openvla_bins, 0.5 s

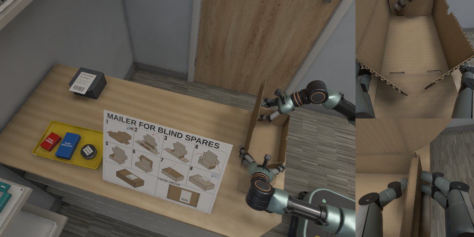R 362 -21 1057, -72 34 60, 19 -74 65, 18, tips 0 -19 144, 12 17 146, -12 17 146. L 327 155 938, 34 -33 88, 91 36 -21, 126, tips 0 83 141, 12 -85 140, -12 -78 145. Base. Camera 905, 1 -53 -84

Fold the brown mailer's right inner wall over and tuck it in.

128 127 129 128 128 128 7 128 128 128 128 128 128 128 128 128 129 127 129 128 125 123 255 128 128 128 128 127 128 128 128 128 128 128 128
